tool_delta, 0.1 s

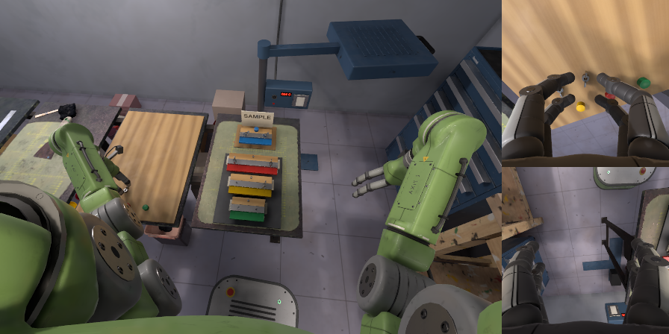R 374 576 274, 0 100 0, -99 0 17, 126, tips 18 -74 147, 18 74 147, -18 74 147, -18 -74 147. L -474 718 372, 0 100 0, 84 0 -54, 30, tips 19 23 146, 18 -23 146, -18 -23 146, -18 23 146. Base. Camera 780, 0 85 53, 100 0 0

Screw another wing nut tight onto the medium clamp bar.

R500500500 L500500502500501502494t500496500i500505500m500505500r500496500 B500500500
